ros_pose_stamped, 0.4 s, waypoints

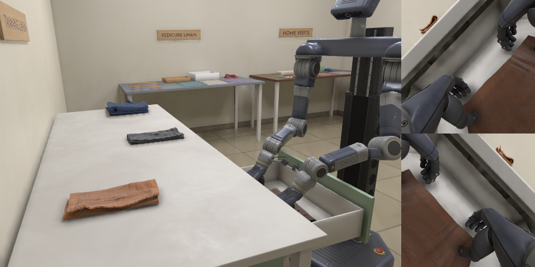R 532 -111 643, 0 0 -100, 100 -4 0, 47, tips 15 16 125, 21 77 125, 4 78 126, -13 77 121, -28 80 109. L 585 79 644, 0 0 -100, -88 48 0, 47, tips 15 -16 124, 21 -78 125, 4 -77 125, -13 -78 122, -27 -80 110. Base. Camera 1432 751 1301, -56 -78 -28, -81 59 -3
right_pose: {position: {x: 0.5318, y: -0.1113, z: 0.6427}, orientation: {x: 0.722, y: 0.692, z: 0.000, w: 0.001}}
right_gripper: {position: 0.0468}
right_thumb: {thumb_x: 0.0153, thumb_y: 0.0157, thumb_z: 0.1245}
right_index: {index_x: 0.0213, index_y: 0.0772, index_z: 0.1254}
right_middle: {middle_x: 0.0040, middle_y: 0.0778, middle_z: 0.1256}
right_ring: {ring_x: -0.0126, ring_y: 0.0774, ring_z: 0.1213}
right_little: {little_x: -0.0280, little_y: 0.0802, little_z: 0.1094}
left_pose: {position: {x: 0.5850, y: 0.0790, z: 0.6436}, orientation: {x: -0.511, y: 0.859, z: 0.000, w: 0.001}}
left_gripper: {position: 0.0469}
left_thumb: {thumb_x: 0.0146, thumb_y: -0.0156, thumb_z: 0.1242}
left_index: {index_x: 0.0208, index_y: -0.0778, index_z: 0.1251}
left_middle: {middle_x: 0.0039, middle_y: -0.0773, middle_z: 0.1251}
left_ring: {ring_x: -0.0126, ring_y: -0.0781, ring_z: 0.1217}
left_little: {little_x: -0.0271, little_y: -0.0801, little_z: 0.1097}
base: {forward: 0.0000, left: 0.0000, turn_left: 0.000}

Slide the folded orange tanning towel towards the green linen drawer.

right_pose: {position: {x: 0.5095, y: -0.1084, z: 0.7383}, orientation: {x: 0.707, y: 0.705, z: 0.031, w: 0.051}}
right_gripper: {position: 0.0470}
right_thumb: {thumb_x: 0.0153, thumb_y: 0.0157, thumb_z: 0.1246}
right_index: {index_x: 0.0212, index_y: 0.0780, index_z: 0.1255}
right_middle: {middle_x: 0.0039, middle_y: 0.0782, middle_z: 0.1249}
right_ring: {ring_x: -0.0125, ring_y: 0.0775, ring_z: 0.1213}
right_little: {little_x: -0.0279, little_y: 0.0803, little_z: 0.1093}
left_pose: {position: {x: 0.5573, y: 0.0906, z: 0.7387}, orientation: {x: -0.528, y: 0.847, z: -0.041, w: 0.041}}
left_gripper: {position: 0.0470}
left_thumb: {thumb_x: 0.0145, thumb_y: -0.0151, thumb_z: 0.1243}
left_index: {index_x: 0.0212, index_y: -0.0780, index_z: 0.1251}
left_middle: {middle_x: 0.0042, middle_y: -0.0779, middle_z: 0.1249}
left_ring: {ring_x: -0.0125, ring_y: -0.0782, ring_z: 0.1217}
left_little: {little_x: -0.0271, little_y: -0.0803, little_z: 0.1097}
